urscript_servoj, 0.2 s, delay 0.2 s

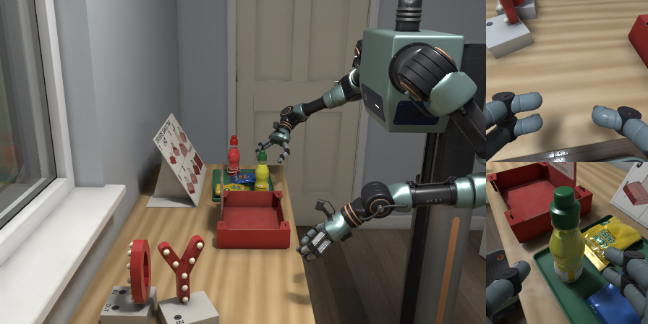R joints -16 61 62 131 -74 -23, 379 -502 886, 40 73 -56, 87 -48 0, 75, tips 0 -47 146, 12 46 147, -12 46 147. L joints -49 5 132 11 -34 77, 332 220 878, 75 -12 -65, -19 -98 -4, 44, tips 0 31 129, 12 -30 130, -12 -30 131. Torso joints 783. Base. Camera 478 1304 1485, 0 -95 -32, -100 -1 1
servoj([-0.2859, 1.0627, 1.0806, 2.2929, -1.2870, -0.4089]) # right
rq_move(103) # right
set_thumb([0.000, -0.047, 0.146]) # right
set_index([0.012, 0.046, 0.147]) # right
set_middle([-0.012, 0.046, 0.147]) # right
servoj([-0.8575, 0.0952, 2.3044, 0.1967, -0.5928, 1.3476]) # left
rq_move(166) # left
set_thumb([0.000, 0.031, 0.129]) # left
set_index([0.012, -0.030, 0.130]) # left
set_middle([-0.012, -0.030, 0.131]) # left
set_torso([0.783])
set_base([0.000, 0.000, 0.0000])

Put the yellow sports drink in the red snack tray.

servoj([-0.2545, 1.0264, 1.0817, 2.2428, -1.2816, -0.3908]) # right
rq_move(102) # right
set_thumb([0.000, -0.048, 0.145]) # right
set_thumb([0.000, 0.031, 0.130]) # left
set_index([0.012, -0.029, 0.131]) # left
